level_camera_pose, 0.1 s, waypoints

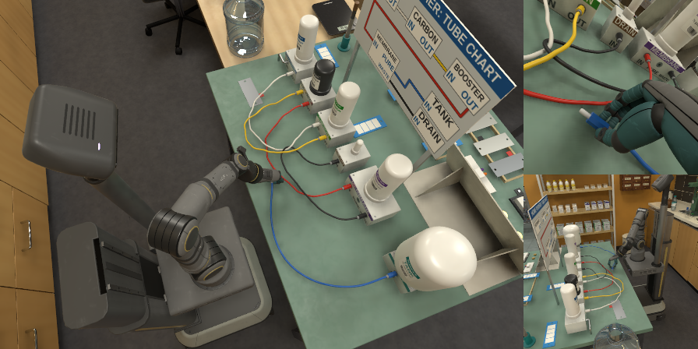R 34 1020 443, 4 99 14, 100 -4 -5, 8, tips 13 30 103, 19 51 105, 5 50 104. Base. Camera 1043, 0 91 41, 100 0 0
R509755361504599514600496495008t500500500i500500500m500500500 B500500500

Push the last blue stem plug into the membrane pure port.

R508749357504599514600496495000t502519492i498489496m500492496 B500499500
